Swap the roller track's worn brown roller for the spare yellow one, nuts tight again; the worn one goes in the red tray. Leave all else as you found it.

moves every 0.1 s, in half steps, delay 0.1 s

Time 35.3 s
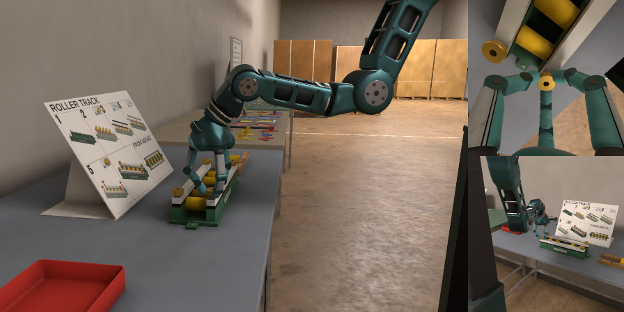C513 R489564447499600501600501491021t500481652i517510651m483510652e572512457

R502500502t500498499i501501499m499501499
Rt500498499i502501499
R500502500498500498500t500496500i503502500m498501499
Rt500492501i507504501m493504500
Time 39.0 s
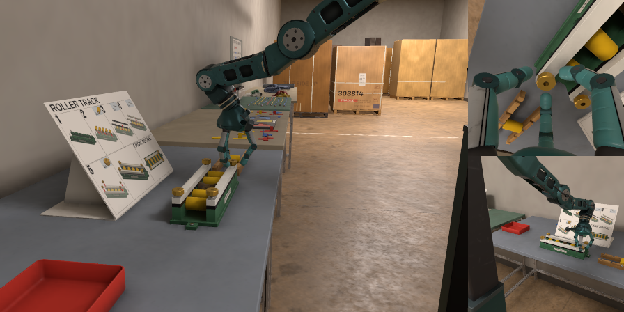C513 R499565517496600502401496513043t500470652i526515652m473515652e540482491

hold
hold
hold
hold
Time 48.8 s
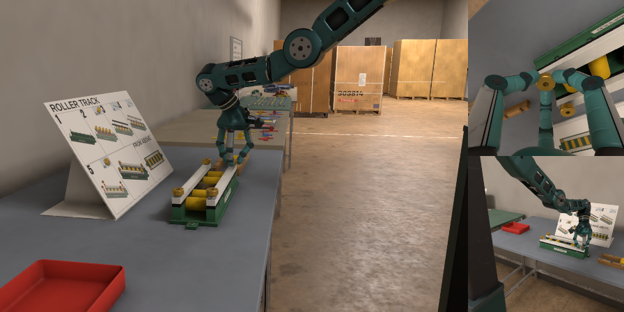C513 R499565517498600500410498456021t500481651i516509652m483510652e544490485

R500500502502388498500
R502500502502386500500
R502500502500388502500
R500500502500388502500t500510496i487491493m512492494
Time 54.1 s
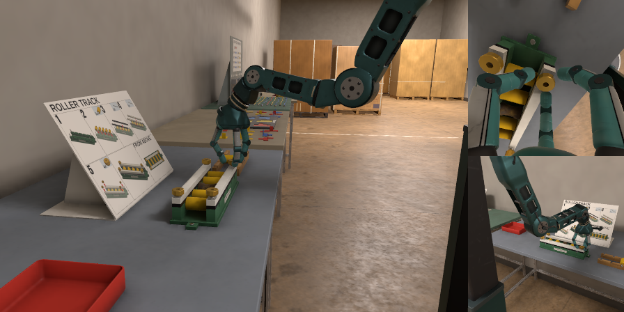C513 R499565517499600500596501472037t500473652i524514652m476514652e573511479

hold
R500500500
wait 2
Rt500503500i497498500m504498500
Rt500504500i496498500
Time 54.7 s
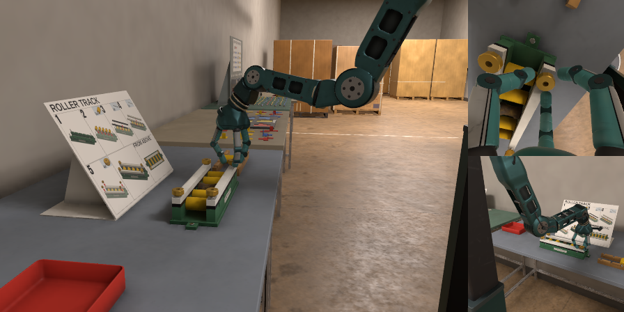C513 R499565517499600500596500472037t500473652i524514652m476514652e574511479

Ri496498500m504498500
Rt500504500i496498500m504497500
Rt500504500i496498500
Rt500503499i496498498m504497498
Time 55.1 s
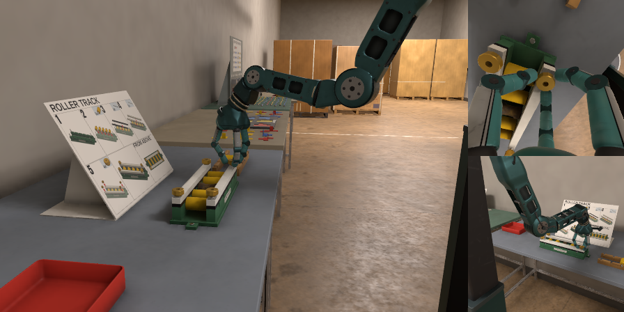C513 R499565517499600500596500472028t500477652i519511652m481511653e574511479

Rt500507497i490494495m510494495
Rt500513494i484491491m517490491
R500500500500484498500t500514493i482490490m518490490
R502498500500442498500
R502498500500408500500
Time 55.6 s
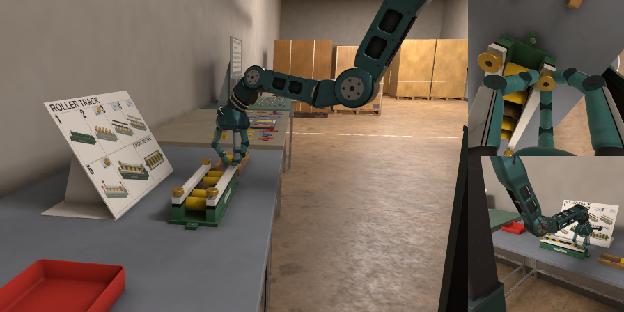C513 R499565517500600500597500476021t500480651i516510651m484509651e573511479

R502498500500392500500
R502498500500386500500
R502498500498386500500
R500498500498388500500
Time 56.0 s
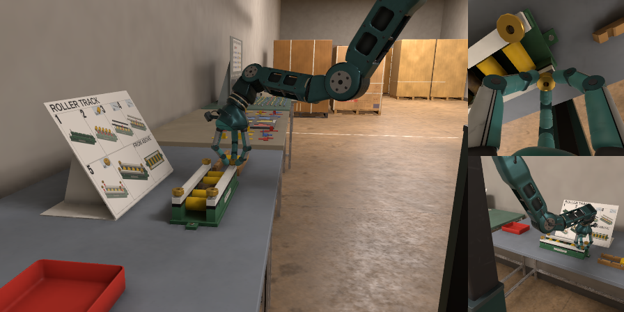C513 R499565517501600501587499549021t500480651i516510651m484509651e568507486

R500498500498388500500
R500498500500386502500
R500498500502386502500
R500498500502388502500
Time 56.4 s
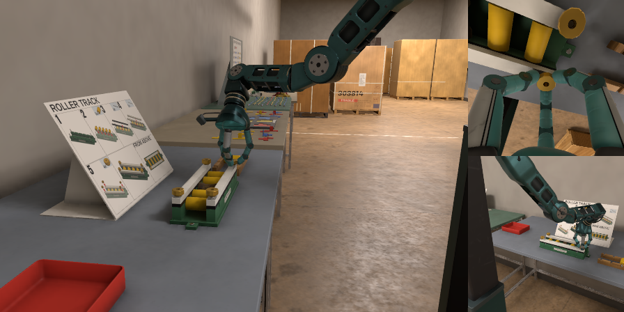C513 R499565517499600501522499598021t500481651i517510651m484509651e556496495

R500498500504388502500
R500498498506386502500
R500498498506388500500
R500498498504388498500
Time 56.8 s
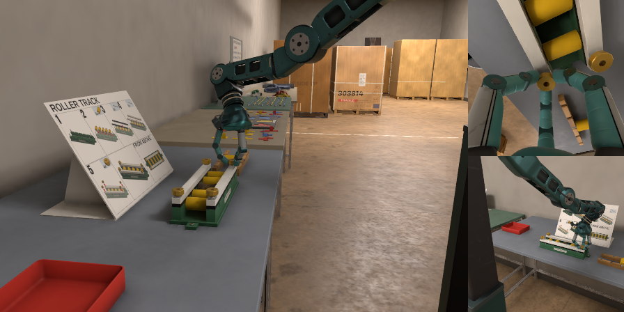C513 R499565517496600502442496582021t500481651i517510651m484509651e545484497

R500498498504386496500
R500498498504386496500
R500498498502388496500
R500498498502388496500
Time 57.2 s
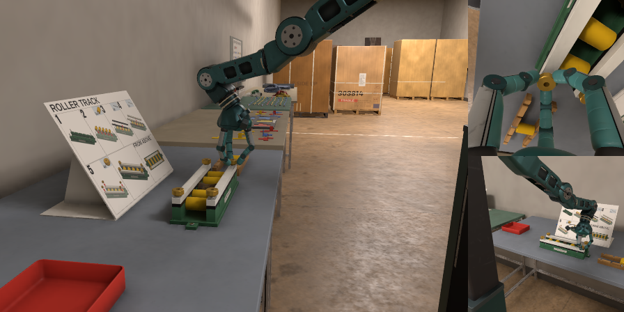C513 R499565517496600501401496512021t500481651i517510651m484509651e540482492

R500498498502388496500
R500498498502388496500
R500500498500386498500
R502498498500386500500
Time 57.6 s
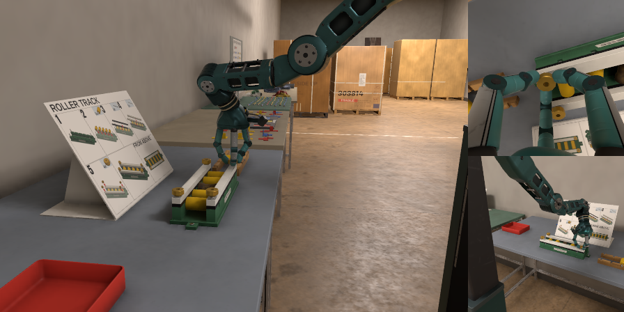C513 R499565517500600500424499435021t500481651i517510651m484509651e547494483

R502498498502388502500
R502498498502386502500
R502498498500386502500
R502498498500388504500
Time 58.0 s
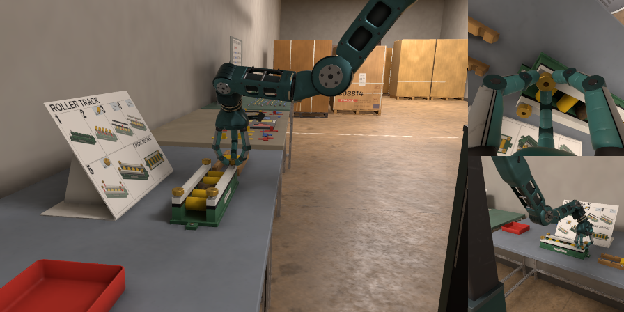C513 R499565517501600500498500400021t500481651i516509651m484509651e560505477

R504498498500390504500
R502498500500400504500
R502498500500440504500
Ri483489490
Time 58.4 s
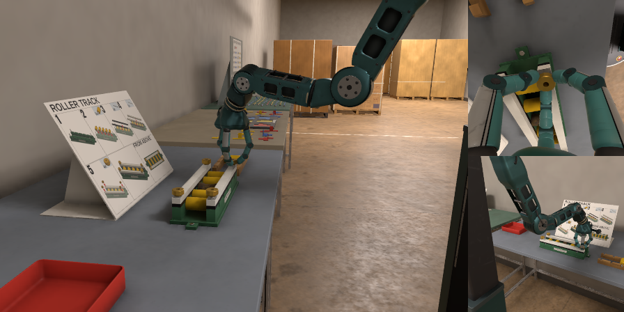C513 R499565517501600500569499428021t500480651i516509651m484509651e571510476

Ri484489490
R502498500500500502500i484489490
Ri484489490
Rt500509496i488492493m512493493
R502498500498504502500t500503499i496498498m504498498
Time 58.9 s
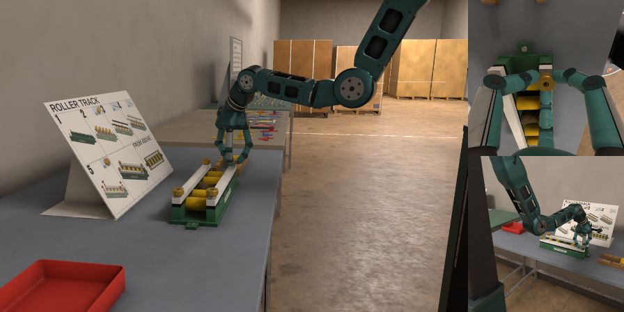C513 R499565517501600501576500435021t500480651i516509651m484509651e572511476

R502498500498510502500t500499500i501500500m499500500
R502498500500520502500t500499500i501501500
R500498498500534502500t500498500i502501500m499501500
R500500498498566500500t500498500i502501500m499501500
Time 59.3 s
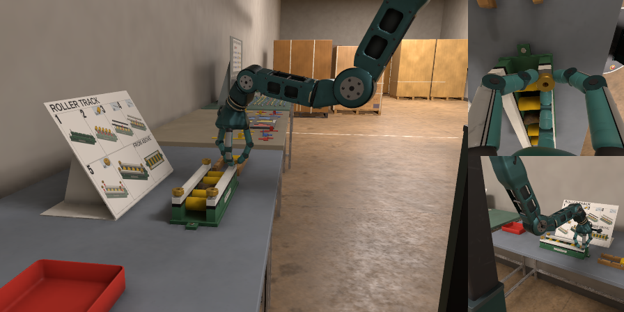C513 R499565517500600500571500430025t500478652i517510652m482510652e572510476

R500500498498594500500t500497500i503502500m498501500
R498500500500608500500
R496500500502610500500t500500499
R496498500502610500500
